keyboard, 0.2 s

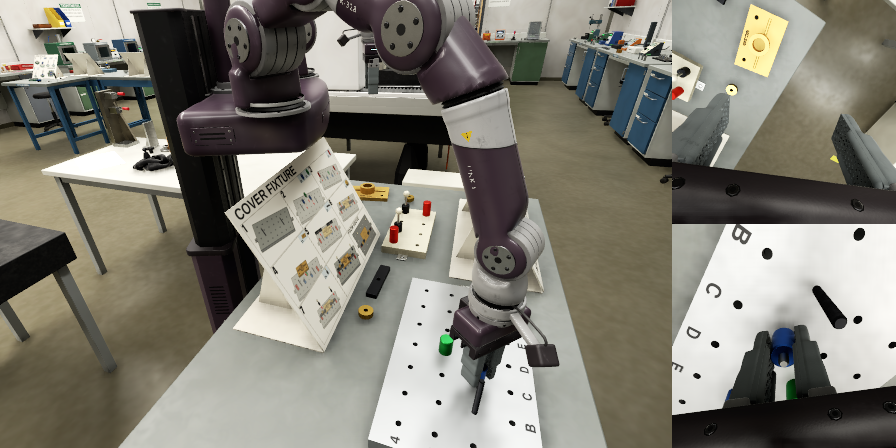R 197 471 366, -1 100 0, -91 -1 -43, 21. L 101 187 1170, -1 100 0, -1 0 100, 94. Base. Camera 521, -2 49 87, 100 4 0

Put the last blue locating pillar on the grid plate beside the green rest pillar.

R> f4 x21
